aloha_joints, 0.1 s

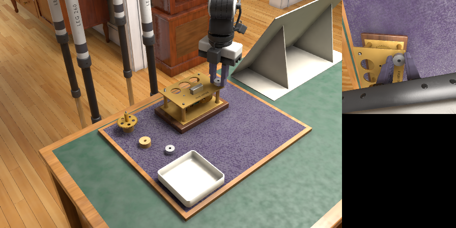R joints -51 98 92 98 82 87 -158, 765 20 116, 0 0 -100, 93 37 0, 23. Torso joints 607. Base. Camera 1427 -560 697, -66 41 -63, 56 83 -4
[-0.894, 1.706, 1.609, 1.706, 1.438, 1.513, -2.751, 0.21, 0.607, 0.000, 0.000, 0.000]

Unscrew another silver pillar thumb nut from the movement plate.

[-0.894, 1.708, 1.607, 1.706, 1.436, 1.515, -2.750, 0.30, 0.607, 0.000, 0.000, 0.000]
